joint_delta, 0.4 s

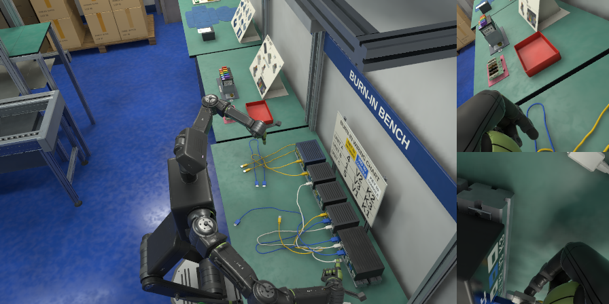R joints 72 60 -95 64 -32 55 -88, 572 -317 69, 43 90 -4, -6 -1 -100, 0, tips 17 36 124, 16 56 126, 7 44 65, -10 42 57, -22 41 52. L joints 113 66 -114 118 -115 106 -40, 430 401 172, 17 1 -99, 0 -100 -1, 11, tips 15 -28 125, 15 -66 125, 6 -43 74, -10 -40 66, -21 -39 60. Torso joints 388. Base. Camera 103 -976 1498, 7 71 -70, 98 -17 -8

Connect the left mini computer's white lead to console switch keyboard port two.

R518437497386490602483500t501506498i501494498m500500500r500500500l500500500 L500501500501500501500499t500500500i500500500m500500500r500500499l500500500 B500500500
